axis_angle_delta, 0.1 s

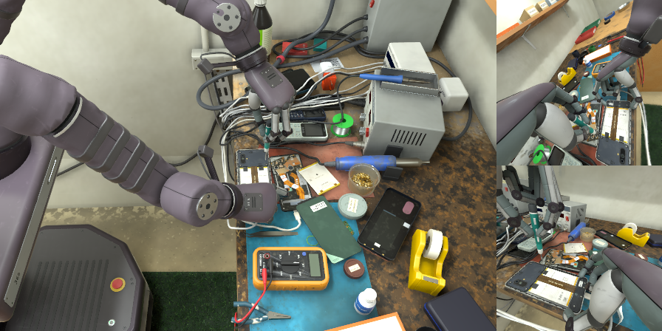R 643 12 797, 1 50 -87, 100 1 2, 41, tips 15 2 134, 15 82 135, 7 35 80, -9 32 70, -22 32 62. L 671 107 896, 3 -5 -100, -68 73 -6, 3, tips 15 -33 139, 24 -49 140, 7 -54 141, -9 -29 61, -22 -33 54. Camera 605 -506 1549, 3 63 -78, 100 -4 1

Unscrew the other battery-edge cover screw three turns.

right position: 0.1 -0.1 -0.3; rotation: -0.12 0.99 0.01 0.4; gripper: 4.5; thumb: 0.0 0.0 0.0; index: -0.1 0.8 0.1; middle: 0.0 0.0 0.0; ring: 0.0 0.0 -0.1; little: 0.0 0.0 0.0
left position: 0.2 0.0 0.1; rotation: -0.03 0.01 -1.00 30.1; gripper: 0.0; thumb: 0.1 -0.8 -0.2; index: -0.1 0.3 -0.1; middle: -0.1 0.6 -0.3; ring: 0.0 0.0 0.0; little: 0.0 0.0 0.0
